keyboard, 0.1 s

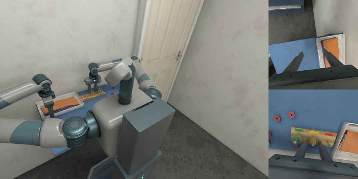R -274 772 997, -11 98 13, -78 0 -63, 44. L -463 709 654, -11 99 13, -62 -17 76, 90. Base. Camera 1620, 8 57 82, 99 -14 0

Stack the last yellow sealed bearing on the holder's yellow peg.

R> r5
